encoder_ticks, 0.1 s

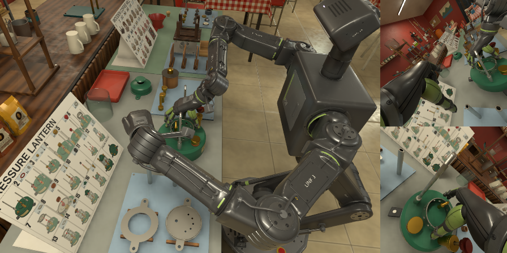R joints 100 19 -102 111 58 -81 97, 467 3 112, 1 0 -100, 100 1 1, 96, tips 15 -12 123, 24 106 124, 6 106 125, -10 40 66, -22 39 59. L joints 92 53 -78 80 129 -59 -47, 563 191 245, 14 -34 -93, -37 85 -37, 71, tips 15 12 123, 15 -105 124, 6 -44 74, -10 -40 66, -21 -39 59. Torso joints 342. Base. Camera 408 705 808, 3 -71 -71, -99 -9 5
3190,2259,887,3311,2708,1125,3157,96,15,-12,123,24,106,124,6,106,125,-10,40,66,-22,39,59,3089,2654,1164,2957,3514,1373,1513,71,15,12,123,15,-105,124,6,-44,74,-10,-40,66,-21,-39,59,342,0,0,2048

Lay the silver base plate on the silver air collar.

3190,2258,887,3311,2708,1125,3157,96,15,-12,123,22,106,124,5,92,125,-10,41,65,-21,39,59,3089,2654,1164,2957,3514,1373,1513,71,15,12,123,15,-106,124,6,-44,74,-10,-40,66,-22,-39,60,342,0,0,2048
